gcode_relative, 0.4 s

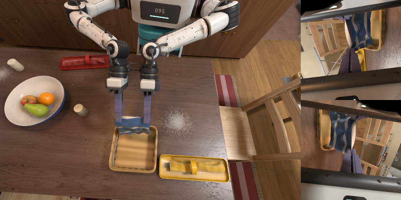R 710 -65 220, 74 10 -66, 66 9 75, 3. L 695 44 219, 74 10 -67, -66 -9 -75, 3. Base. Camera 854 82 754, -42 -7 -90, -19 98 2

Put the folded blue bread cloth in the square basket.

T1 G91 G1 X43.4 Y6.6 Z-7.5 A0.8 B-5.4 C-0.1 S5.7
T2 G91 G1 X43.3 Y5.6 Z-7.7 A0.4 B-5.5 C0.1 S5.2
